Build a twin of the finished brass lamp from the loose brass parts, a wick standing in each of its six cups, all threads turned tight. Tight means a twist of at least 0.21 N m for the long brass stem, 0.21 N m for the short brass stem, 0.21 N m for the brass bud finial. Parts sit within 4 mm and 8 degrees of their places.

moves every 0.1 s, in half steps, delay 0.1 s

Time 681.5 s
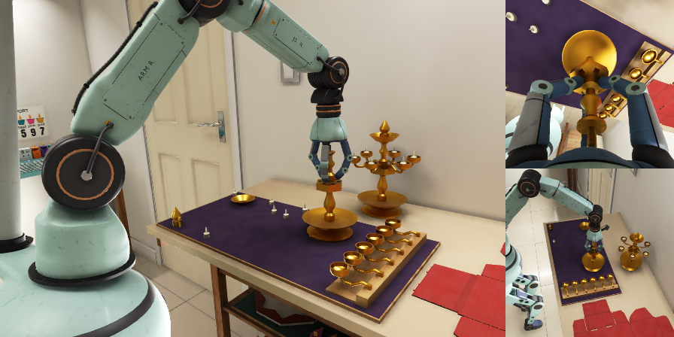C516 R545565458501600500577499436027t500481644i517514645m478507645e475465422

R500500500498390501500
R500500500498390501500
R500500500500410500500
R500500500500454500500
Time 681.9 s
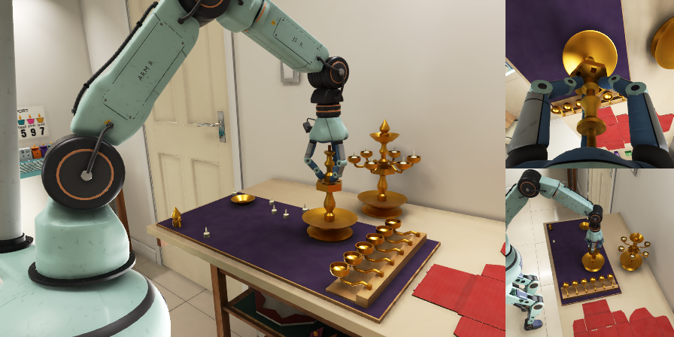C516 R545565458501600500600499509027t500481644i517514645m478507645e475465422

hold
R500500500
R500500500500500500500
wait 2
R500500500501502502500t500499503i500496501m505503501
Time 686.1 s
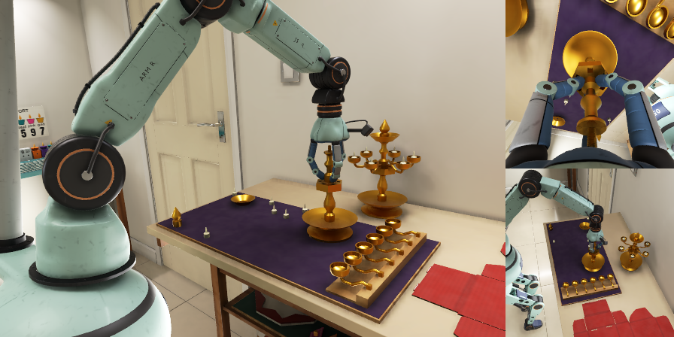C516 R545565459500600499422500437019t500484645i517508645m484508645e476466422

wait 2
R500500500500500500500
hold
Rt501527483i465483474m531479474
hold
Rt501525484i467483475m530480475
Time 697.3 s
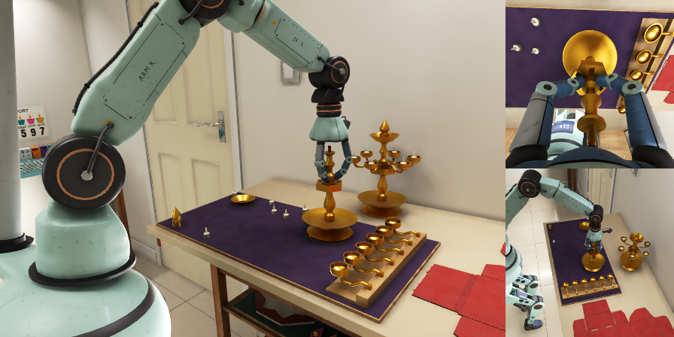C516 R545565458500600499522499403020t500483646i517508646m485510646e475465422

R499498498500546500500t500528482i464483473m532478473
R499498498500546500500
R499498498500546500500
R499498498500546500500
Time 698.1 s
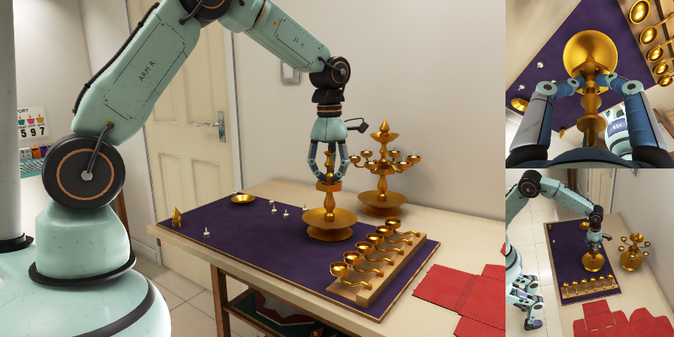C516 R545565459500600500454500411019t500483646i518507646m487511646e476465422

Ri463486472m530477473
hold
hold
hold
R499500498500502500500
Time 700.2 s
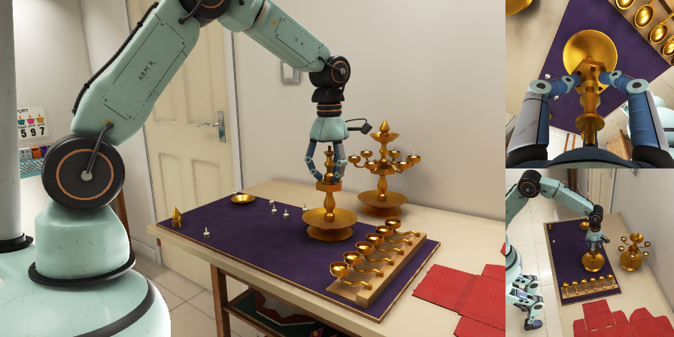C516 R545564458500600500437500422044t500469646i527514646m475516646e475465422

R501448502500498500500
R500418500i499501500
R504398498m499500500
R515392495
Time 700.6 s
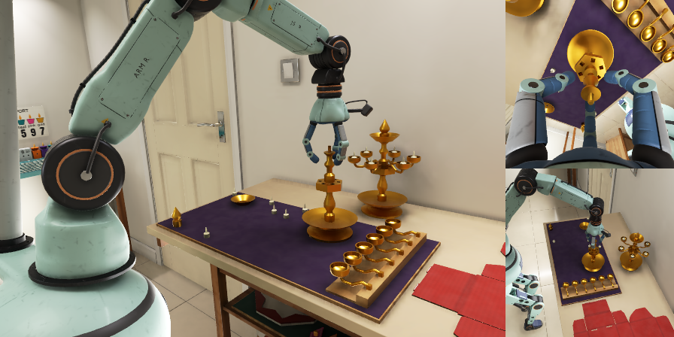C516 R545547458500600500438500422050t500467646i529517646m472517646e471461419

R532404492500502500500
R560456483500504500500
R583522475499504503500
R585570474499504503500
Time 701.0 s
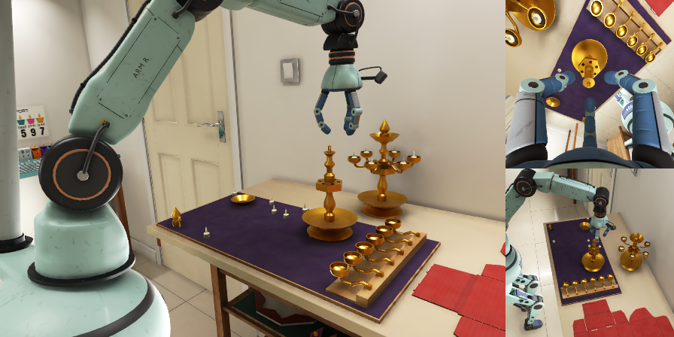C516 R556537455500600500436500423050t500467646i528517646m472517646e479466419

R573594477500504500500
R560602481501504497500
R554604484501504497500
R553606482499504498500
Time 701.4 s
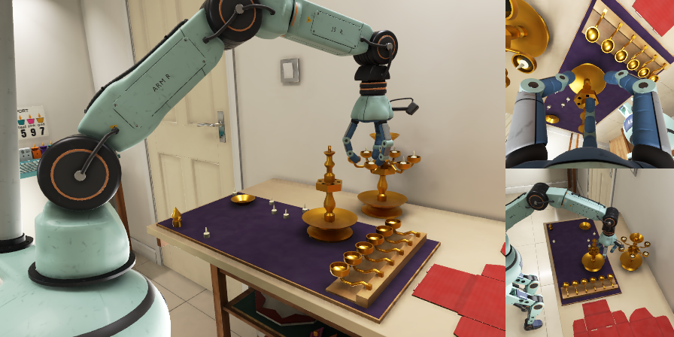C516 R571558450499600500434500425050t500467646i528517646m472517646e492479420

R553610482499504498500
R547604487501504497500
R539592489501504497500
R523574492
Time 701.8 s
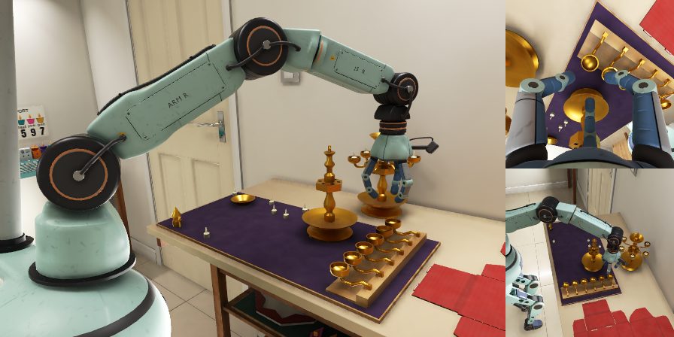C516 R581580447500600500431500427050t500467646i528517646m472517646e503495420

R508552498
R501526502
R500508500
hold
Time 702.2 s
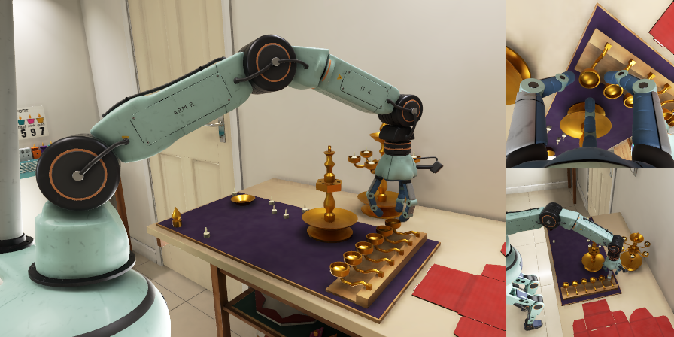C516 R583587447500600500431500427050t500467646i528517646m472517646e504499421

hold
hold
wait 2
R499514503
R499526503
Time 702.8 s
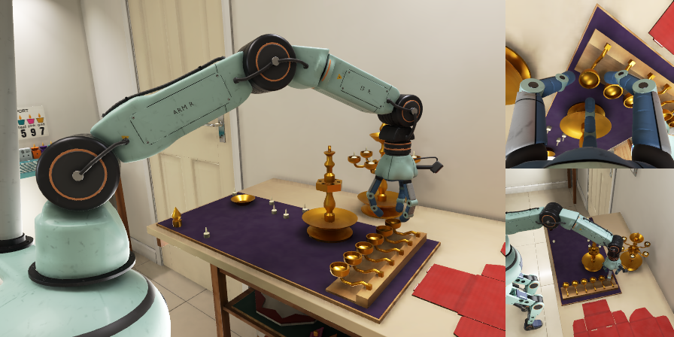C516 R583588447501600500431500427050t500467646i528517646m472517646e504499421

R499530503
R498524501
R500514500
hold
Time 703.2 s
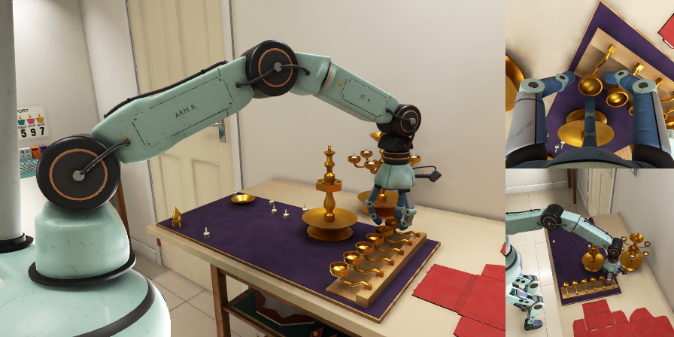C516 R583594447500600500431500427050t500467646i528517646m472517646e505501421

hold
hold
Rt500511500i491494500m509494500
hold
Rt500511500i491494500m510494500
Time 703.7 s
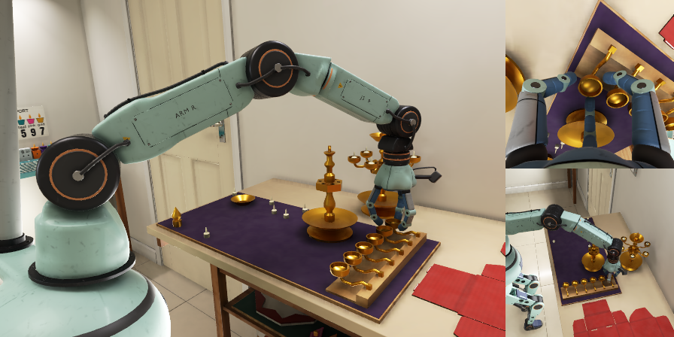C516 R583594447500600500431500427036t500474646i523513646m477513646e505501421

Rt500501499i497498499m503498499
Rt500504498i493496497m506496497
Rt500504497i492496496m507496496
Rt500505498
Ri493497497
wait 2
R500474500i493496497
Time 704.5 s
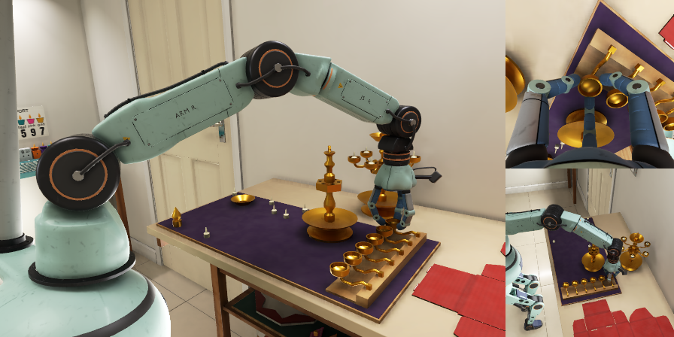C516 R583594447500600500431500427034t500475646i522512646m478512646e505501421

R496446500500498500500
R480420500497484499500
R462408500494466501500t500503499i494497498m505498499
R447402500492450502500t500504498i493497497m506498498
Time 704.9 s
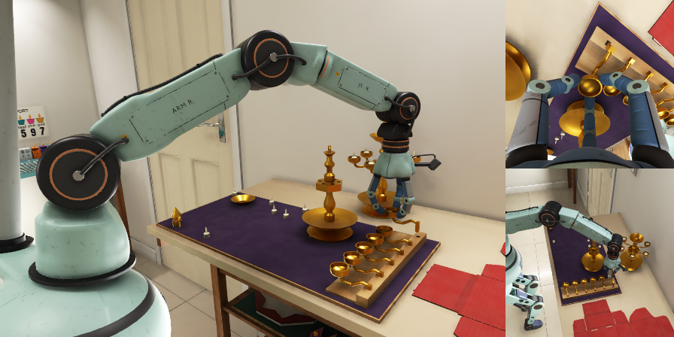C516 R580581447501600499438500422034t500475646i522512646m479512646e500490421

R437404498493442503500i493496497
R434404500491438504500m506497497
R432402501489436505500
R432406501490436507500
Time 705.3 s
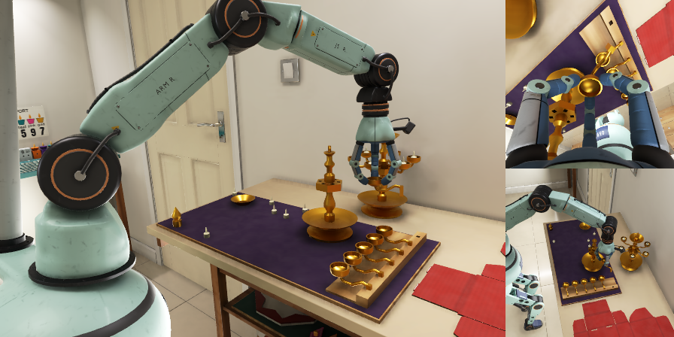C516 R566560447501600493477493403034t500475645i522512646m479512646e486473420

R431406499491436509500
R428408498491436509500
R425414500491438509500
R410430500490436511500
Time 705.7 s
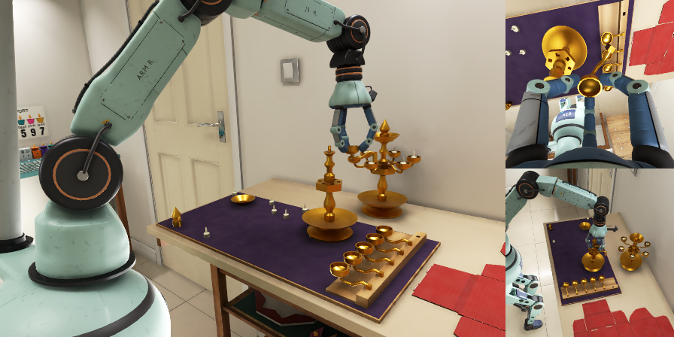C516 R550540446501599487525487404034t500475645i522512646m479512645e471460417

R401460500490440511500
R413510498492450510500
R437556498495464509500
R471582500496480506500
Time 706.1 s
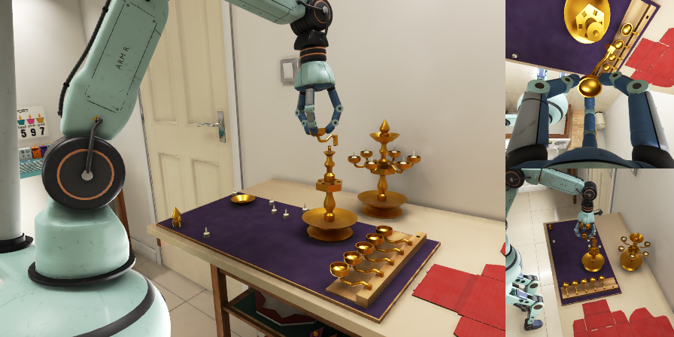C516 R531536446501598481562484423034t500475645i522512646m479512645e459453415

R491588500
R498572501
R497548499
R499522498
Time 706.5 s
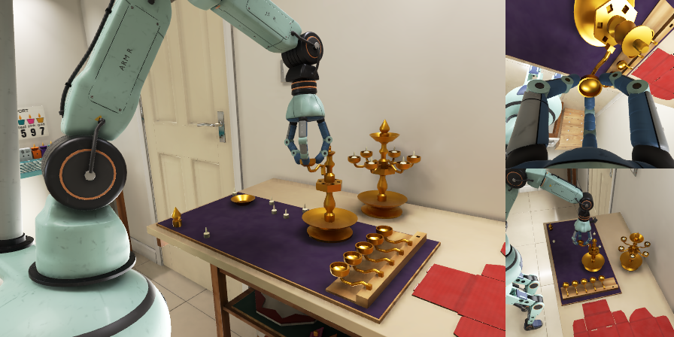C516 R529553446501598480567484427034t500475645i522512646m479512645e462456417

R500508500
hold
R500498500
hold
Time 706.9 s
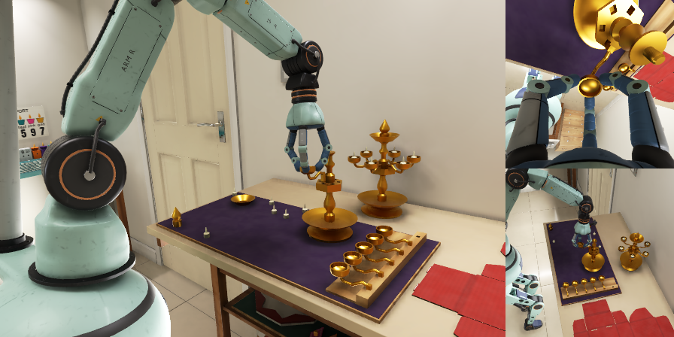C516 R529555446501598480567485427034t500475645i522512646m479512645e463456418

hold
hold
hold
R498502501504504498500
R496506500506508495500
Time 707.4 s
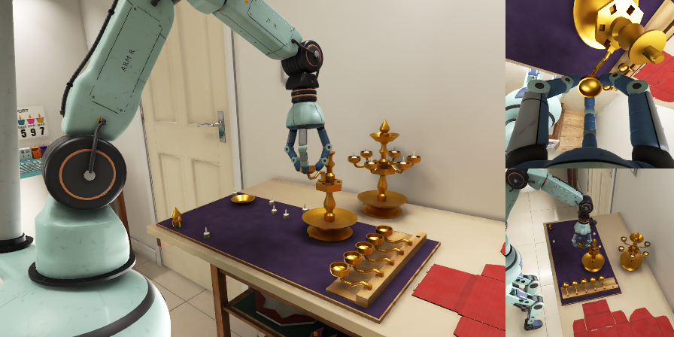C516 R529555446501598480566485427034t500475645i522512646m479512645e462456417

R497508499
R498508501
R497506503i492497497m505497499
R496506506
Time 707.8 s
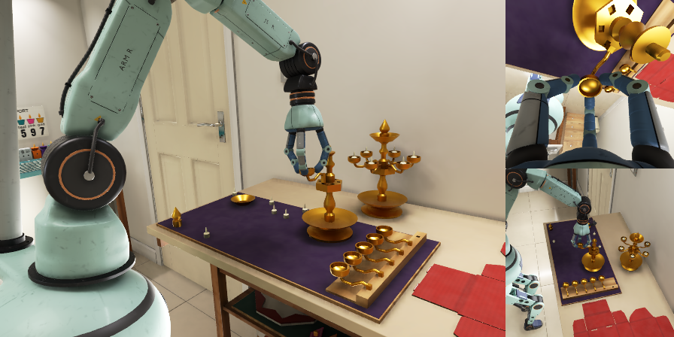C516 R528557446502598483564485424034t500475645i522512646m479512645e462455417

R499504503505500502500
R503504497510502502500
R506506493512502503500
R503506492515500504500
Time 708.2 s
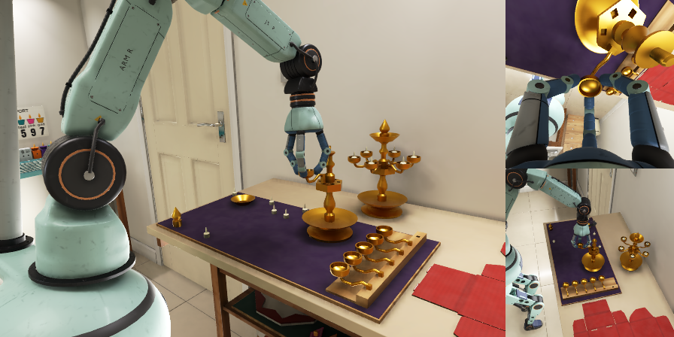C516 R528558446501599487563490423034t500475645i521513646m478512646e462455416

R504504494512500503500
R503502497507500501500t500504499i494496497m507497497
hold
hold
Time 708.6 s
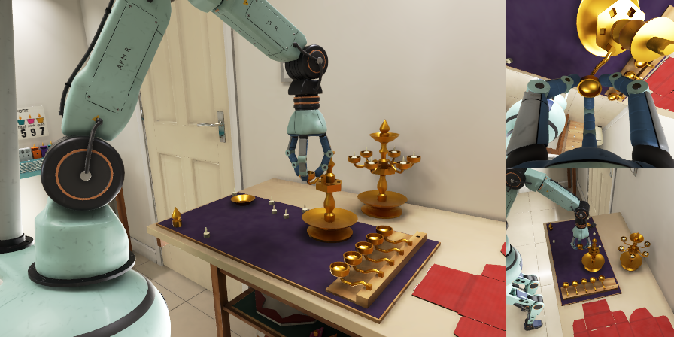C516 R529559445499600495563497423034t500475646i521512645m477512646e462455414

R500500500501500502500
R502502499500496504500
R506506499496494506500
R504508500498496505500
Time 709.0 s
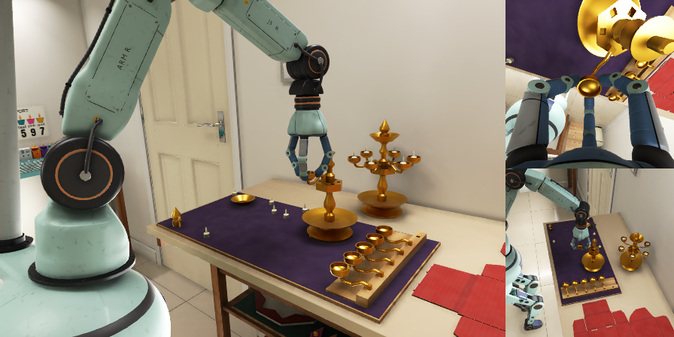C516 R529559445497600495565498424034t500475646i521512645m478512646e464456415

R500510500501498502500
R499510498
R499510498501500497500
hold
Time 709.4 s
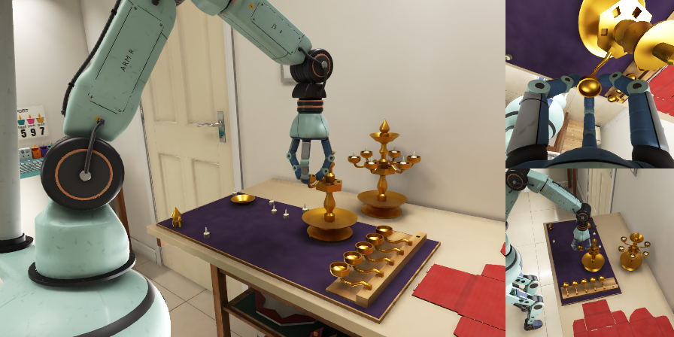C516 R529561445496600494566499425034t500475646i521512645m478512646e465456415

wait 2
Rt500504499i496497498m505498498
Rt500501500i499499500m502499500
R500500500500502500500t500499500i501501500m499501500
Rt500497500i503502500m497502500
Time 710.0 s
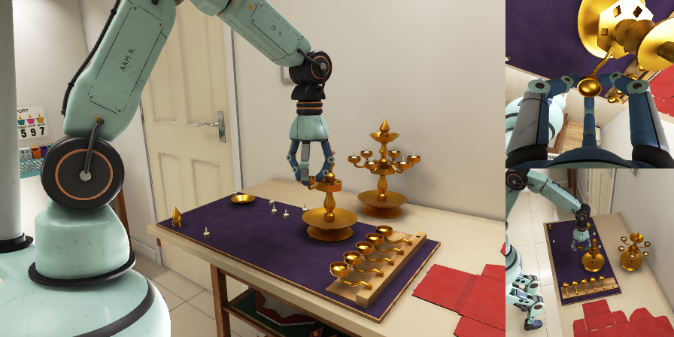C516 R529562445496600495566498425035t500474646i522512646m477512646e464456415

Rt500495500i504503500m496502500
R501494502i503502500
R503474501500498500500i503502500m497502500
R508452498500502500500t500498500
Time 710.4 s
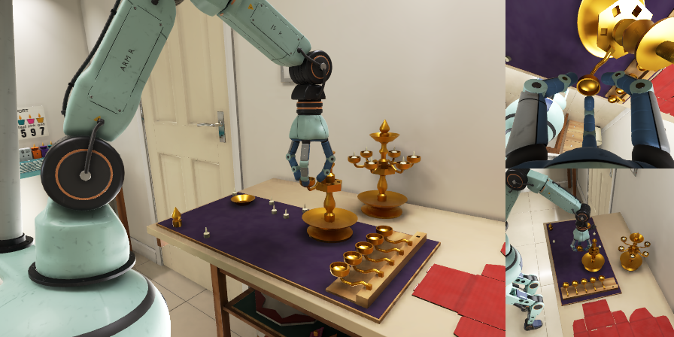C516 R529561445496600495565498424044t500469646i526514646m473514646e464456415

R531434495499522498500i502501501
R557426489501544497500i502501501m499501500
R579434485500560496500t500499500
R592454484500568496500
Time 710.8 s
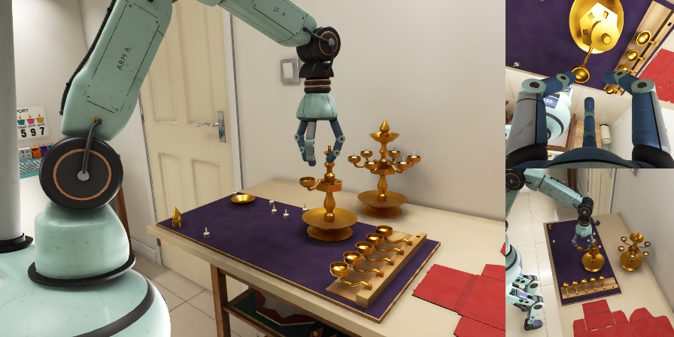C516 R538546443497600496547498412048t500468646i528516646m472516646e466456413

R584512487500570496500
R574570488500572496500
R563596488500570496500
R561600489502568495500
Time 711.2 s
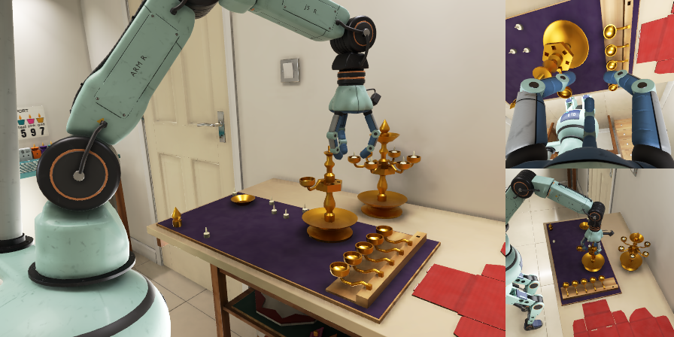C516 R555552440498600497496497400049t500467646i528516647m471516646e480466415

R560604487503570497500
R559604488503570497500
R551598492502562495500
R542590491502552495500
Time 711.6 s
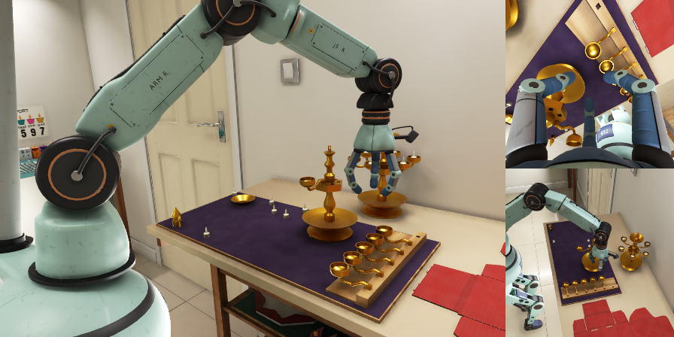C516 R569573438499600499446499416049t500467646i528516647m471516646e494479416

R524572495501532497500
R508550498
R503528501
hold
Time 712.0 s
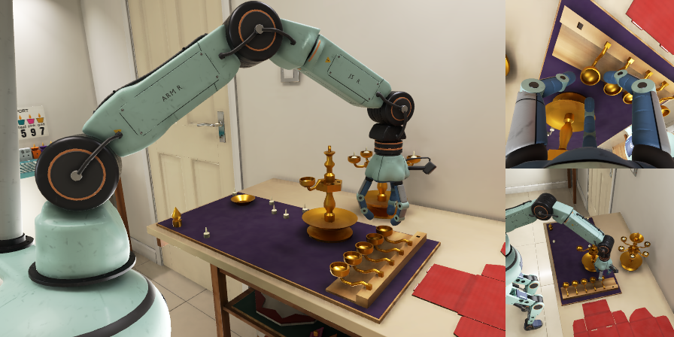C516 R573587437500600500431500427049t500467646i528516647m471516646e499486417

R500502500
hold
hold
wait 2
R497514499
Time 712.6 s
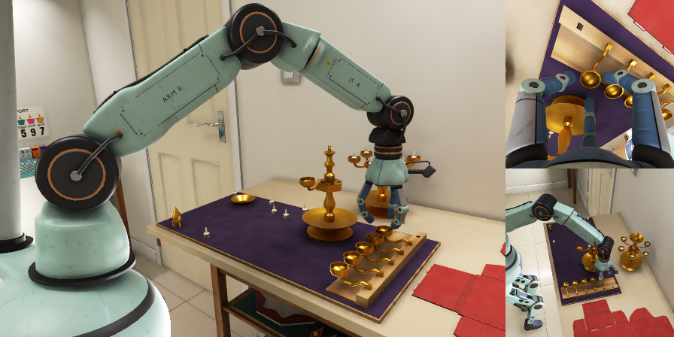C516 R573587437501600500431500427049t500467646i528516647m471516646e499486417

R497528499
R497532499
R500526500
hold
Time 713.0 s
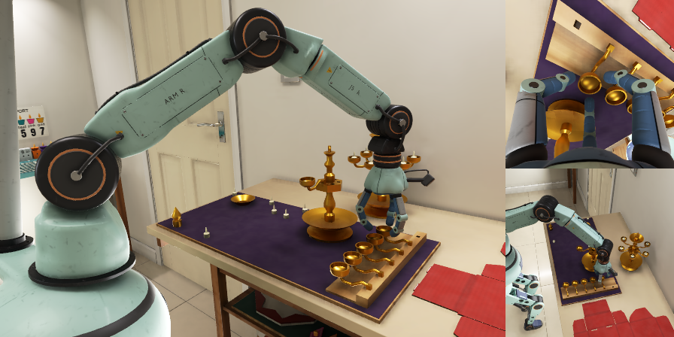C516 R573593437501600500431500427049t500467646i528516647m471516646e500489417

R500504500
hold
R500500500
Rt500505500i495497500m505498500
Rt500511500i490494500m510495500
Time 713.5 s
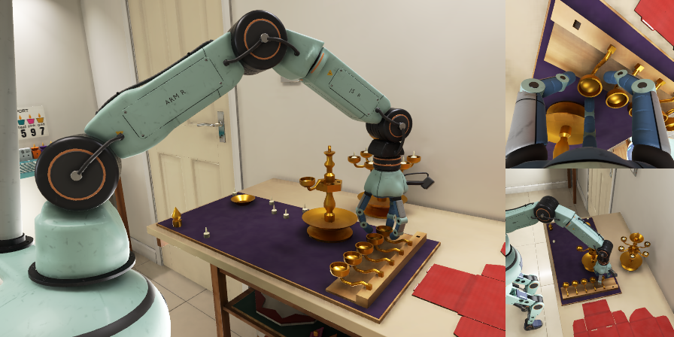C516 R573594437501600500431500427049t500467646i528516647m471516646e500489417

Rt500511500i490494500m510495500
Rt500501500i497498499m503498499
Rt500503498i493496496m506497497
Rt500504498
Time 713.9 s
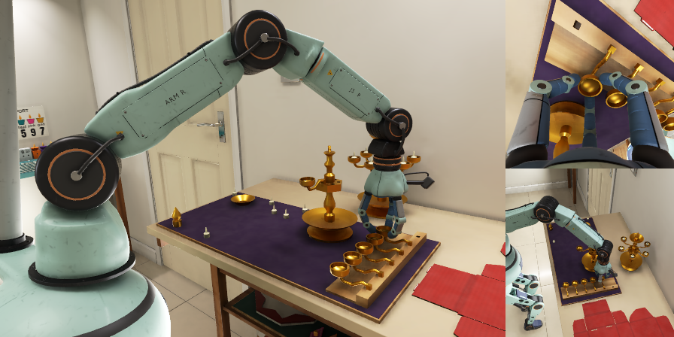C516 R573594437501600500431500427036t500474647i523512647m478513647e500489417

Rt500507498i492496497m507496498
hold
Rm507496498
Ri492495497
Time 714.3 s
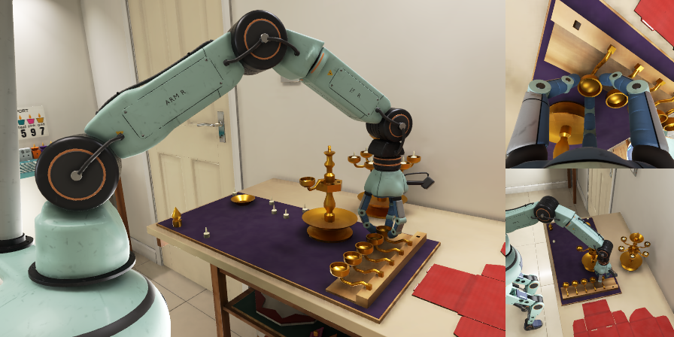C516 R573594437501600500431500427034t500475646i522512646m479512646e500489417

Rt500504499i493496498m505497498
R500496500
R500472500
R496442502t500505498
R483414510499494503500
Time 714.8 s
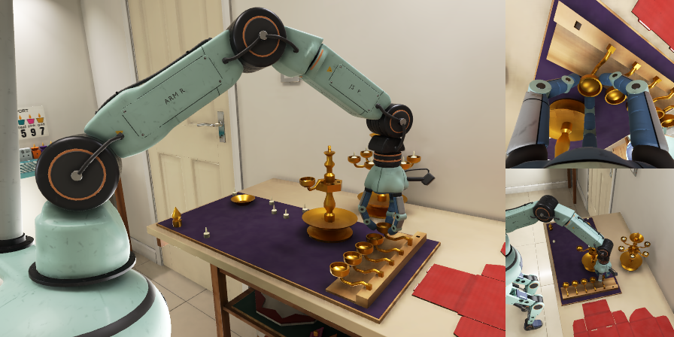C516 R573588437501600500431501427034t500475647i522512647m478512646e498486417

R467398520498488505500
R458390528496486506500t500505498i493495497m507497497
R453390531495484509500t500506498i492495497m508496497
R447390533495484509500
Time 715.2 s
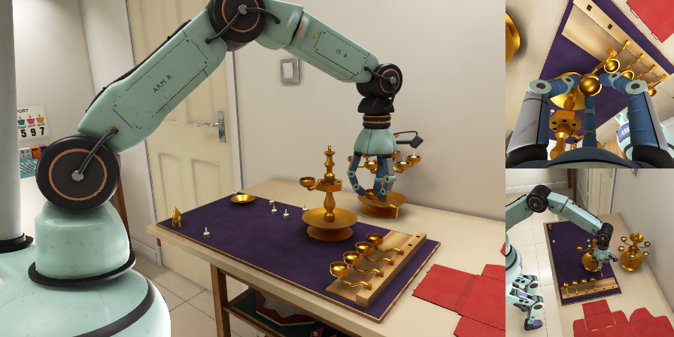C516 R564564442497600498439496421025t500479645i517509645m483510645e489475417

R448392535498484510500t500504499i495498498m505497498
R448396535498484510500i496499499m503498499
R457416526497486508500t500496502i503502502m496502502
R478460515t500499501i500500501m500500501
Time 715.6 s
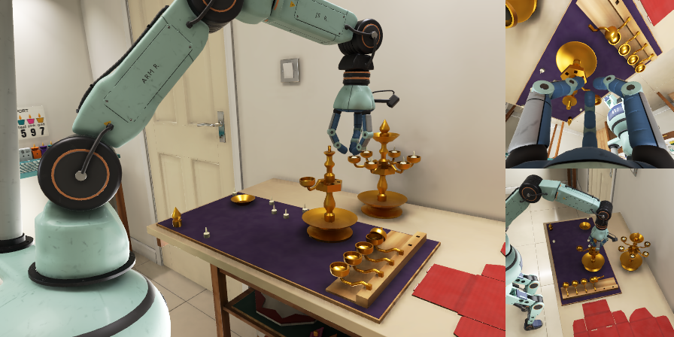C516 R553542449492600495449492414017t500481645i513507644m486508644e480467418

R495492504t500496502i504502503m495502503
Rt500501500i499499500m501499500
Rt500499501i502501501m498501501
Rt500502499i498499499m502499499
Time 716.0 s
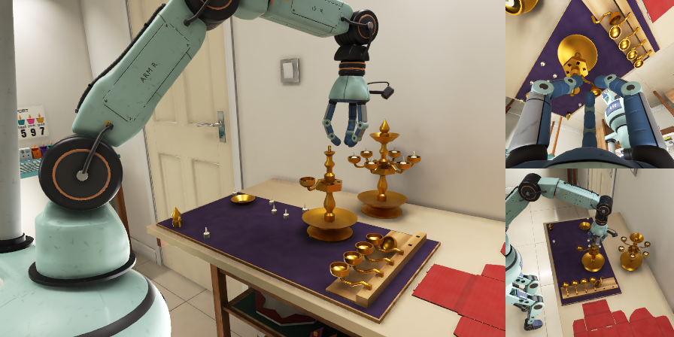C516 R552541450491599495450491414021t500480646i515508646m484509645e480467419

R497486495500494500500t500499500i501501500m500501500
R495468485502486499500t500494501i507504501m494504501
R491484467504462500500t500488501i513507501m488507501
R486522451507430501500t500489501i512507501m488507501
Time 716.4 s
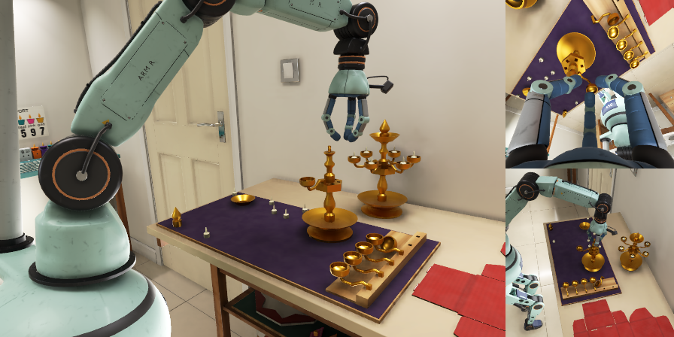C516 R551538446492600495463493408033t500474647i520512646m479512646e477464416

R483546444507410501500t500493500
R483550444507408501500
R481550445507408501500i502501500
R482550442507406501500
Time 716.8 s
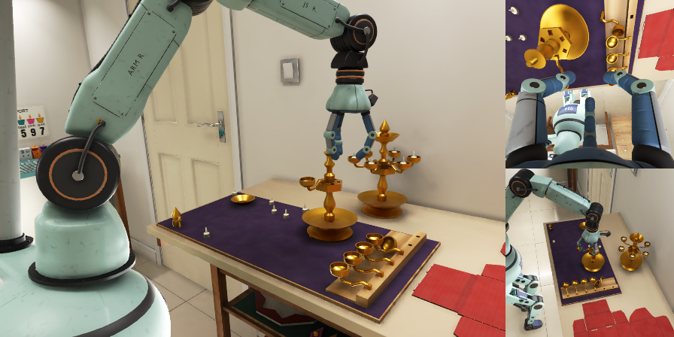C516 R547549434494600496531498405050t500467647i528516647m472517646e473460412

R482548442507406501500
R483550444506406499500
R481550445506406499500
R481552445506404499500
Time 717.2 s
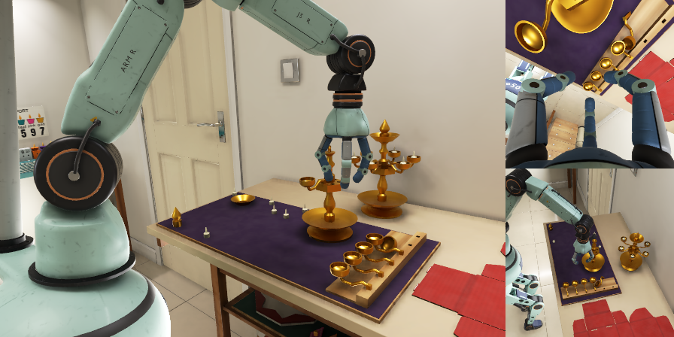C516 R544560421496600498586502448050t500467647i529516647m471517646e471458408

R483550444504406498500
R483550444504406498500
R483550444504406498500
R482550442503404497500
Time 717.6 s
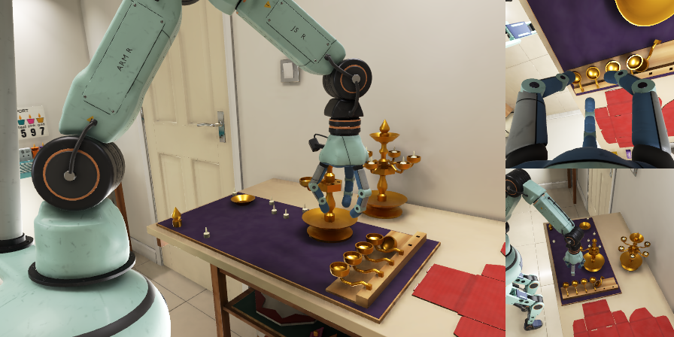C516 R540571409498600499599502517050t500467647i529516647m471517646e472457404

R481552445501406497500
R484554450501412497500
R488556464499436498500
R493550481
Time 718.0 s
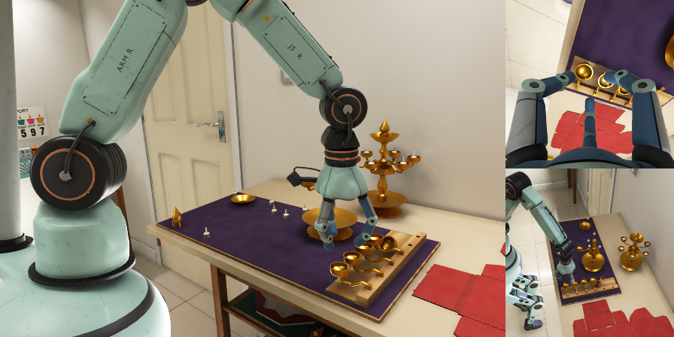C516 R536583399500600500570500571050t500467647i529516647m471517647e476459401

R499532494500496500500
hold
hold
hold
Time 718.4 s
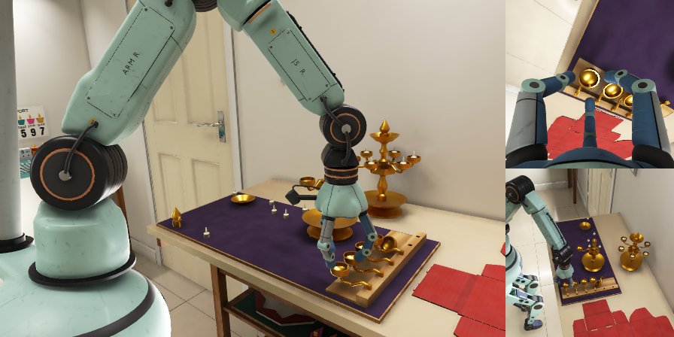C516 R536588398500600500569500572050t500467647i529516647m471517646e479461401

hold
R500500500
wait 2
R497516499497498499500
R497530497
R499532498
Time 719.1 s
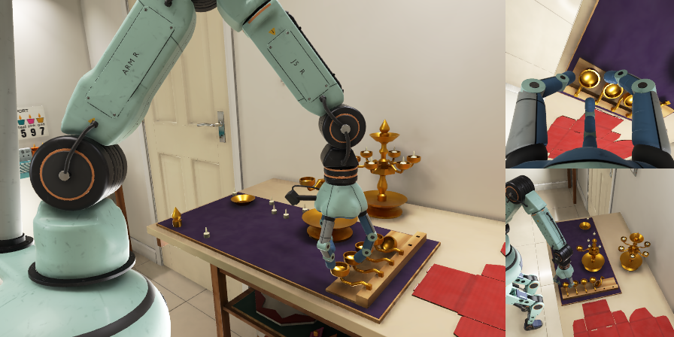C516 R536590398501600499568500573050t500467647i529516647m471517646e480462402

R500524500
R500512500
R500504500
hold
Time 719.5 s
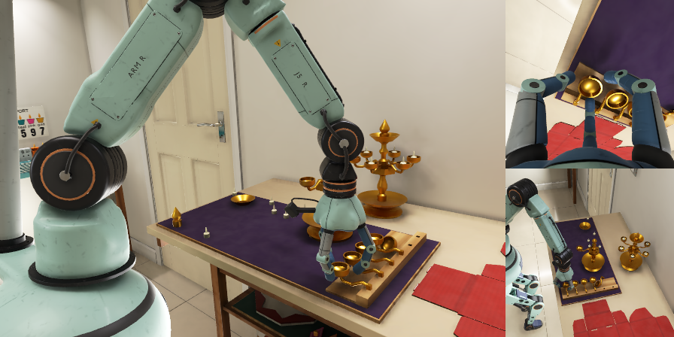C516 R536594398501600499568500573050t500467647i529516647m471517647e482464402

hold
Rt500506500i495497500m505497500
Rt500512500i489494500m510494500
Rt500512500m510494500
Rt500503499i496498499m504498499
